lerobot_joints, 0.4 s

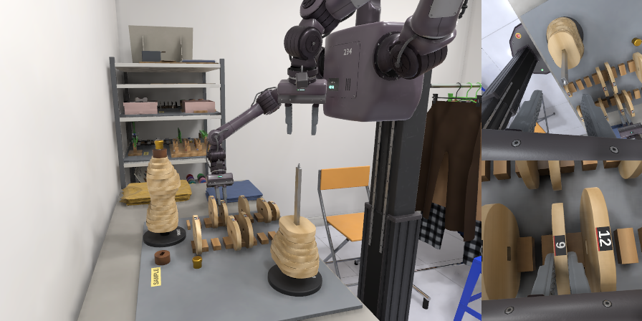R joints 35 55 -61 59 -61 15 -5, 434 -357 95, 2 49 -87, 100 -5 -1, 15. L joints -25 136 35 132 -48 40 -132, 349 161 468, -13 -20 -97, 84 -55 0, 49. Torso joints 931. Base. Camera 736 898 580, -28 -93 -23, -96 29 0
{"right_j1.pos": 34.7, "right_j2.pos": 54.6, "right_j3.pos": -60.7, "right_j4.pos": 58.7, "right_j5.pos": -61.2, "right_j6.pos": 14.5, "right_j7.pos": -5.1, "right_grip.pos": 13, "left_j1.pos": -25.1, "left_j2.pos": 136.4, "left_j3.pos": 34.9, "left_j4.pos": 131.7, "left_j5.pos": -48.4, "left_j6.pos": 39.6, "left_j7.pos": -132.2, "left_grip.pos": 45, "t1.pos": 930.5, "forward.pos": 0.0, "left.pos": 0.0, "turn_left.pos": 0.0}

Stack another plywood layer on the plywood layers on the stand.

{"right_j1.pos": 34.2, "right_j2.pos": 57.5, "right_j3.pos": -59.1, "right_j4.pos": 63.7, "right_j5.pos": -62.2, "right_j6.pos": 13.9, "right_j7.pos": -2.8, "right_grip.pos": 0, "left_j1.pos": -25.0, "left_j2.pos": 136.3, "left_j3.pos": 34.9, "left_j4.pos": 131.8, "left_j5.pos": -48.4, "left_j6.pos": 39.6, "left_j7.pos": -132.2, "left_grip.pos": 45, "t1.pos": 930.6, "forward.pos": 0.0, "left.pos": 0.0, "turn_left.pos": 0.0}
